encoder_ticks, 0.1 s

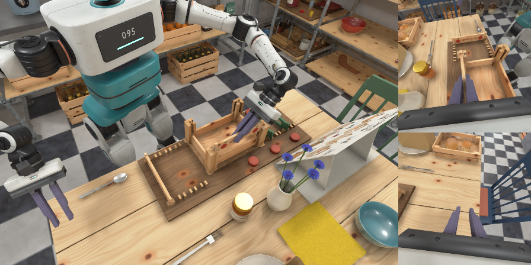R joints 82 116 -111 142 -142 48 61, 330 -447 125, 56 -15 -82, -26 -97 0, 27. L joints 75 39 -82 70 -61 76 -81, 518 122 144, -17 -62 -76, -96 27 0, 8. Torso joints 359. Base. Camera 774 -357 801, -43 47 -77, 73 68 1
2985,3366,788,3661,427,2598,2742,27,2904,2487,1118,2844,1358,2918,1121,8,359,0,0,2048

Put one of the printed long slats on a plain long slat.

2985,3367,791,3662,430,2599,2740,27,2878,2477,1113,2825,1351,2901,1097,0,358,0,0,2048
